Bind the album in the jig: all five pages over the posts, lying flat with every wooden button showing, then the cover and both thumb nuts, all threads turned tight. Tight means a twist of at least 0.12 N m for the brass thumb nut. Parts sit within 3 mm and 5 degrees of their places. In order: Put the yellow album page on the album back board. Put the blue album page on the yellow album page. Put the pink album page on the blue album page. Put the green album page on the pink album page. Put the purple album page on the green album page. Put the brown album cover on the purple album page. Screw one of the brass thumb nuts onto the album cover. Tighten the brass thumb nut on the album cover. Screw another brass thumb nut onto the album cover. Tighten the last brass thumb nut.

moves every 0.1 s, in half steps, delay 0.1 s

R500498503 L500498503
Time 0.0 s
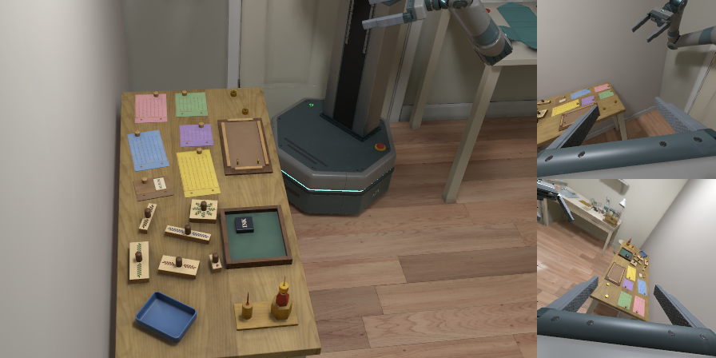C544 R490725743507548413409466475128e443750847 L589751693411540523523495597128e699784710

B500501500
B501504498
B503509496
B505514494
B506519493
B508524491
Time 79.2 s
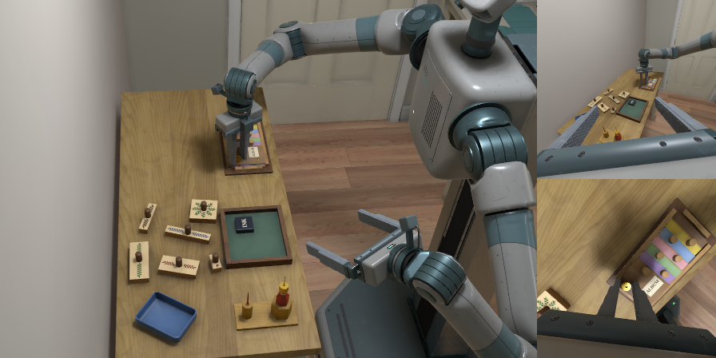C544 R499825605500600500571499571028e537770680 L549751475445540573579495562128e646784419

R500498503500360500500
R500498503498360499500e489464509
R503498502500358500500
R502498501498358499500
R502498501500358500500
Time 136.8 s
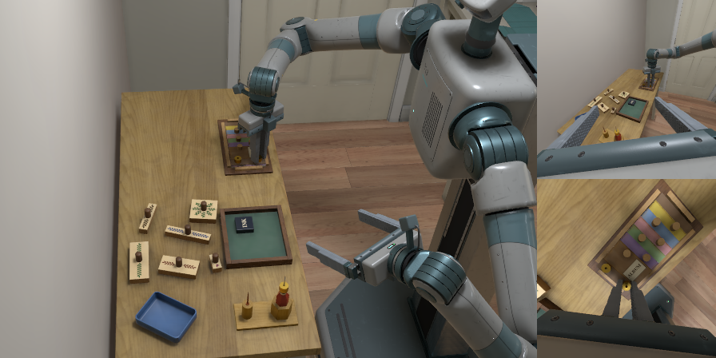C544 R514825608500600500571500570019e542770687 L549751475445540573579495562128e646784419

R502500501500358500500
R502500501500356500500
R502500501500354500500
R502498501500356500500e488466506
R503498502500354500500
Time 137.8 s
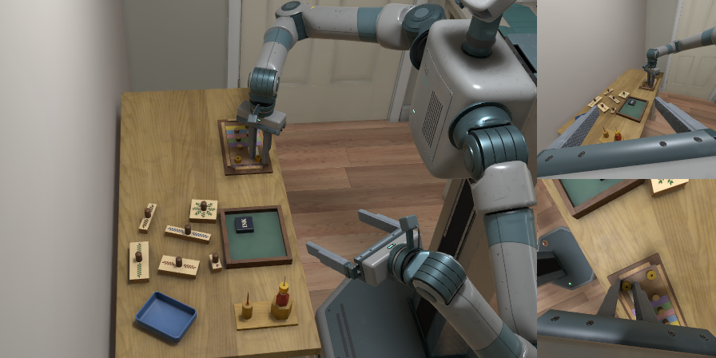C544 R514825608500600500406500534029e537758689 L549751475445540573579495562128e646784420

R502498501498354499500e490470503
R502498501500356500500
R502498501500354500500
R502498501500356500500
R502498501500356500500
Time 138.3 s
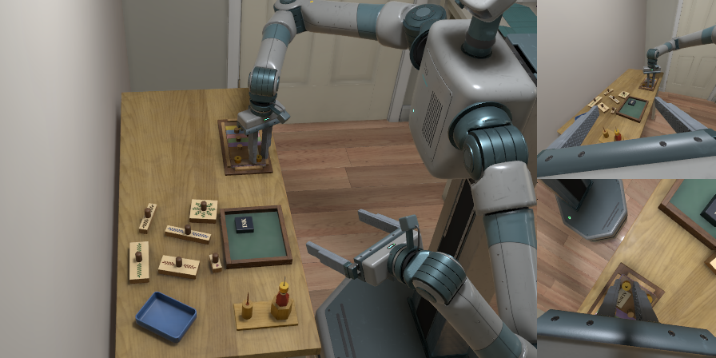C544 R514825608500600500423500437029e536753690 L549751475445540573579495562128e646784420

R502500501500356500500
R500498503500354500500
R502498501500354500500e490472497
R500498503500354500500
R502498501500356500500
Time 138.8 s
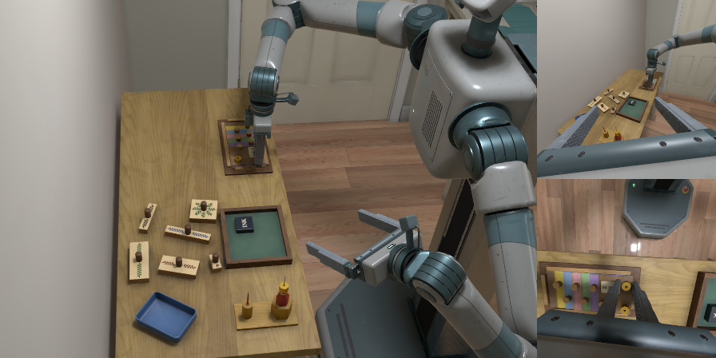C544 R514825608500600500516500401029e534748690 L549751475445540573579495562128e646784420

R503498502500362500495
R503498502502392501500
R502498501502436501495
R502500501500508500500
R502500501500572500495
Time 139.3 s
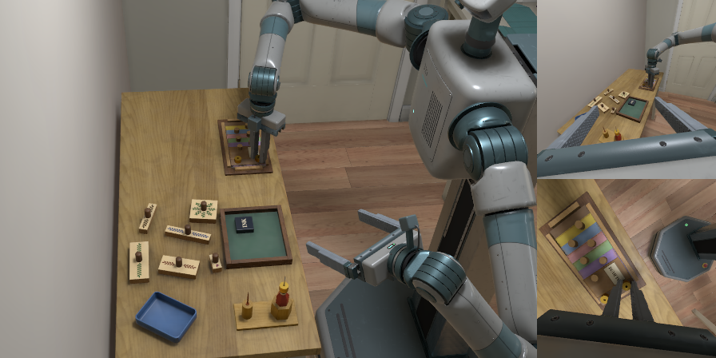C544 R514824608500600500585500448019e533744690 L549751475445540573579495562128e646784419

R502500501500618500500e504516501
R502500501500636500500
R502500501500640500500
R502500501500640500500
R502500501500640500505
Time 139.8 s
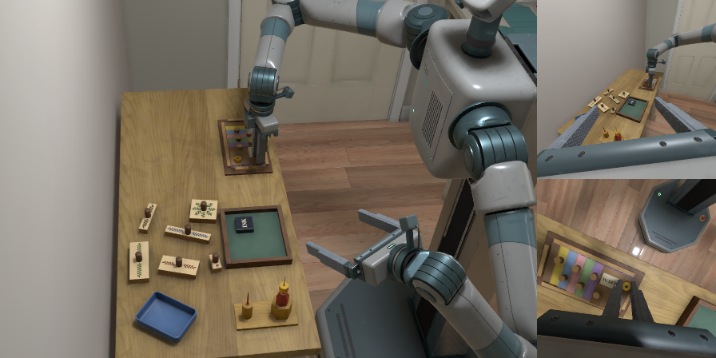C544 R514824608500600500531500405018e534747690 L549751475445540573579495562128e646784420

R502500501500640500500
R502500501499640502500e506520499
R502500501499642502500
R502500501499642502500
R502500501500642500500
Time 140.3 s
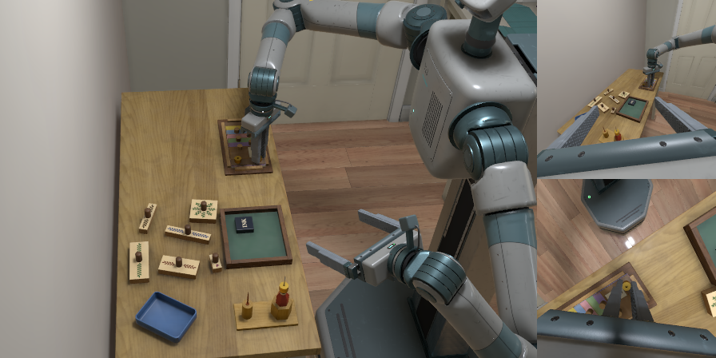C544 R514824608500600500436500423018e535752690 L549751475445540573579495562128e646784419

R502500501500640500500
R502500501499640502500
R502500501499640502500e508522499
R502500501499640502500
R502500501500640500500
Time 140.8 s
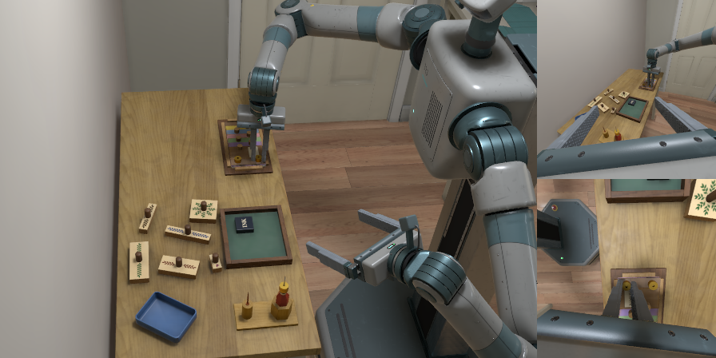C544 R514824608500600500401500513018e537757689 L549751475445540573579495562128e646784419

R502500501500640500500
R503500502500642500500
R503500502499642502500
R503500502499642502500e509526494
R502500501500640500500
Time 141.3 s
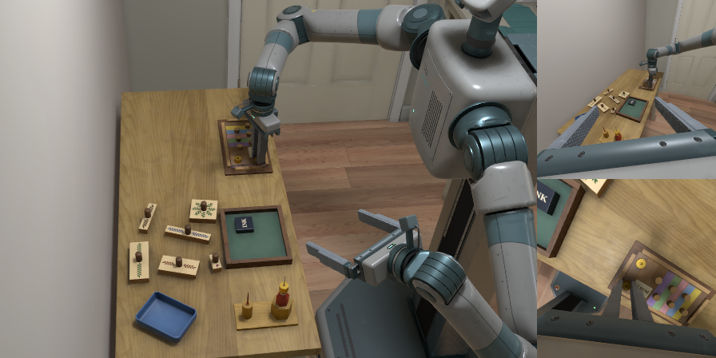C544 R514825608500600500458500591018e539763689 L549751475445540573579495562128e646784420

R502500501500640500500
R502500501500634500500
R502500501500598500500
hold
hold
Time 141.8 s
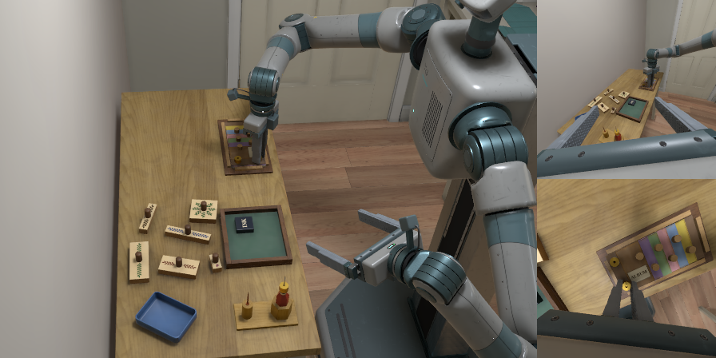C544 R514825608500600500549500587018e541768687 L549751475445540573579495562128e646784419

hold
R502500501500502500500
hold
hold
R502500501500544500500
R502500501500582500500
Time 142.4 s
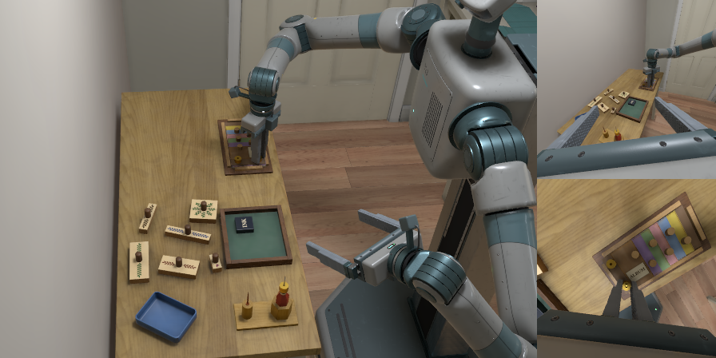C544 R514825608500600500556500583018e541769687 L549751475445540573579495562128e646784419

R503500502500580500500
R503500502500550500500
hold
hold
hold
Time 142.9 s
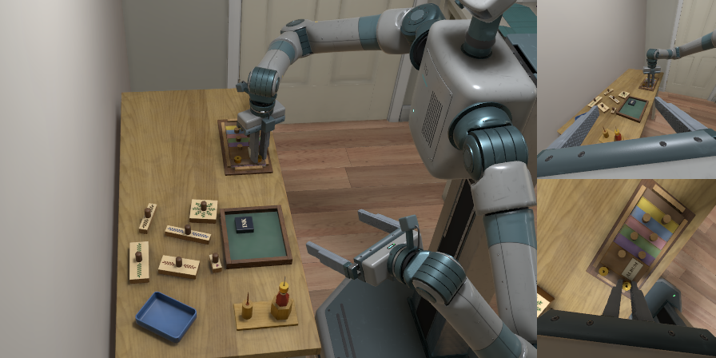C544 R514825608500600500583500555018e542772686 L549751475445540573579495562128e646784419

hold
R503500502500536500500
R503500502500574500500e505514496
R502500501500604500500
R502500501500608500500
R502500501500580500500
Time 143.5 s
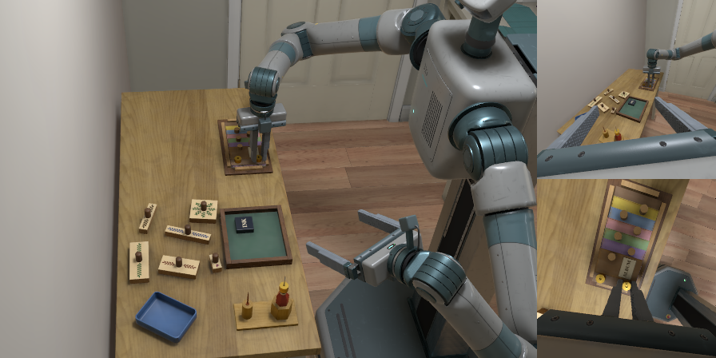C544 R514825608500600500598500520018e543773686 L549751475445540573579495562128e646784419

hold
hold
hold
hold
R503500502500458500510
